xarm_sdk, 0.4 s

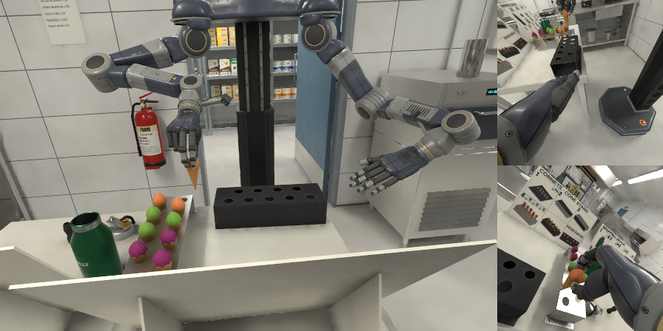R 425 -208 174, 36 -3 -93, 93 -8 36, 27, tips 15 26 124, 24 68 125, 6 68 125, -10 41 59, -21 40 53. L 383 319 57, -44 -14 -89, -25 97 -3, 28, tips 55 -104 74, 26 -141 101, 5 -154 102, -17 -145 97, -40 -123 85. Base. Camera 1067 -94 434, -91 4 -40, 7 100 -4
right.set_servo_cartesian([424.9, -207.8, 174.3, 159.1, -0.2, 85.3])
right.set_gripper_position(236)
right.move_thumb(15.4, 26.0, 123.8)
right.move_index(23.5, 67.9, 125.4)
right.move_middle(6.0, 67.6, 125.1)
right.move_ring(-9.5, 40.7, 59.2)
right.move_little(-21.1, 39.9, 53.4)
left.set_servo_cartesian([383.0, 319.0, 56.9, -178.0, -27.6, -166.5])
left.set_gripper_position(250)
left.move_thumb(55.1, -103.8, 74.5)
left.move_index(26.2, -140.6, 100.6)
left.move_middle(4.5, -153.5, 101.8)
left.move_ring(-17.5, -144.7, 97.0)
left.move_little(-40.3, -123.1, 84.9)
base.move(0.0, 0.0, 0.0)

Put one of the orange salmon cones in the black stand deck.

right.set_servo_cartesian([437.2, -106.5, 175.6, 158.8, -0.1, 88.7])
right.set_gripper_position(103)
right.move_thumb(15.4, 32.0, 122.8)
right.move_index(23.0, 64.0, 124.9)
right.move_middle(6.0, 64.9, 124.2)
right.move_ring(-10.5, 41.7, 57.2)
right.move_little(-20.7, 40.1, 53.2)
left.set_servo_cartesian([383.6, 319.4, 56.6, -177.9, -27.6, -166.5])
left.move_index(26.4, -143.4, 96.9)
left.move_middle(4.8, -152.9, 102.1)
left.move_ring(-17.5, -145.0, 96.8)
left.move_little(-40.3, -123.1, 84.8)
base.move(0.1, 0.0, 0.0)
